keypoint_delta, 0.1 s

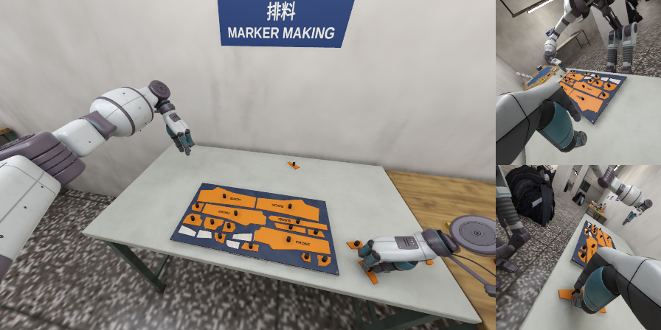R 381 573 209, -7 100 2, -96 -7 27, 1, tips 21 41 154, 24 71 156, 9 54 92. L -285 428 635, 6 100 -5, -80 7 60, 13, tips 21 -35 154, 23 -81 155, 9 -54 92. Base. Camera 603, 0 63 78, 100 0 0

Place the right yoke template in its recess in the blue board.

R500500500496500502505501499t501508498i501493498m500499496 L500500500t500500500i500500500m499500500 B500500500
